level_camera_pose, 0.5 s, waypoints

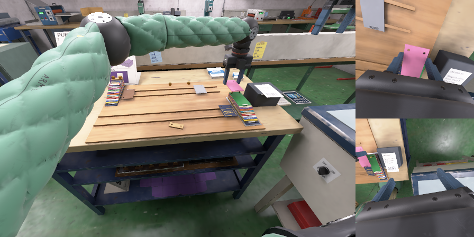R 561 92 607, 0 100 0, 97 0 24, 110. L 260 305 629, 0 100 0, 99 0 11, 57. Camera 400, 0 65 76, 100 1 0
R640523402500600500597500524110 L565576407500600500599500511057

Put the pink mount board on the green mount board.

L572578397500600500599500511053
